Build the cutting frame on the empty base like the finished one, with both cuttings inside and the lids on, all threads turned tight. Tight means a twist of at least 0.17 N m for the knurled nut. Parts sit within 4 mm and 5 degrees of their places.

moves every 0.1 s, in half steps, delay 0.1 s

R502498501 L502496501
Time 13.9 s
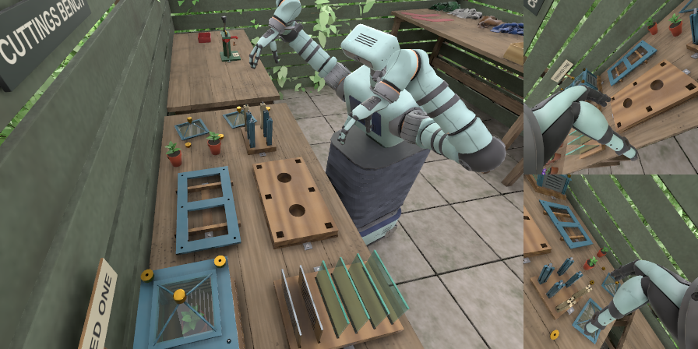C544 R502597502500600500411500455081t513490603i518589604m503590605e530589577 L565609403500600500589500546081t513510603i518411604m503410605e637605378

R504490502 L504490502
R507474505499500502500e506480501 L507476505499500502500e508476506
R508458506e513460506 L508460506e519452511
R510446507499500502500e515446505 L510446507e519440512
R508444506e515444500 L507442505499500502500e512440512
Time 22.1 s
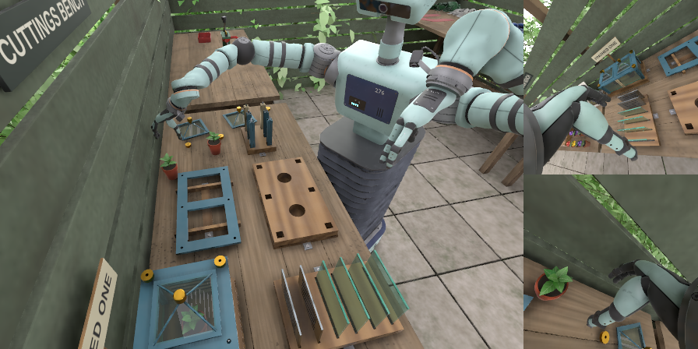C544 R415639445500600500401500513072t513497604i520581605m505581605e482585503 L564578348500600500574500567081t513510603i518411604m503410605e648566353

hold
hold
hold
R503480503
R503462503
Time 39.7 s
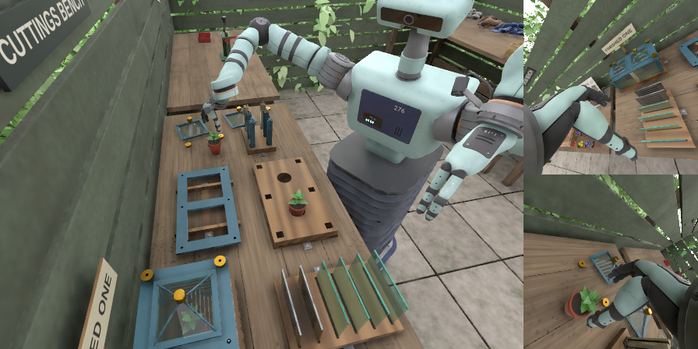C544 R451639464500600500433500575072t513497604i520581606m506581605e498572511 L569578319500600500574500567081t513510603i518411604m503410605e653566324

R500526491
R501538494
R503548497t500503500i500498500m500497500
R502552501t500505500i500496500m500495500
R502548501t500503500i500498500m500499500
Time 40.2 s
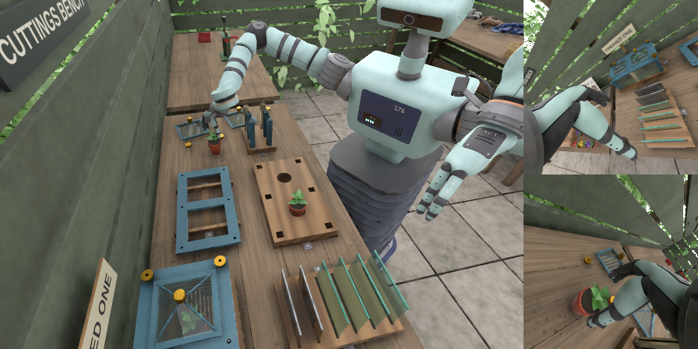C544 R451650462500600500433500575069t513498605i520580606m505580605e495575506 L569578319500600500574500567081t513510603i518411604m503410605e653566324

R502540501t500505500i500498500m500498500
R502530501t500501500
R502514501t500503500m500498500
Rt500499500i500499500
hold
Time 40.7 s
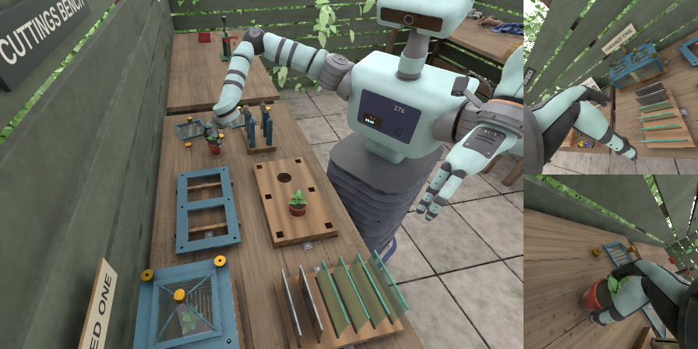C544 R451659462500600500433500575062t513503605i520577606m505577605e493578504 L569578319500600500574500567081t513510603i518411604m503410605e653566324

Rt500502500i500498500m500497500
Rt500509500i500493500m500492500
Rt500507500
Rt500504500i500498500m500498500
Rt500507500i500497500m500497500
Rt500511499i499496500m500495499
Rt500510499
Rt500511499i499494500m500493499
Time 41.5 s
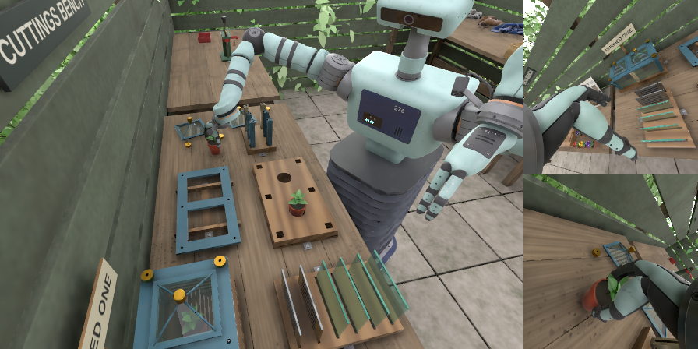C544 R451659462500600500433500575048t513510605i520570606m505571605e493578504 L569578319500600500574500567081t513510603i518411604m503410605e653566324

hold
Rm500493499
hold
R504494502
R507474499
R514452493
R536448477
R561458459
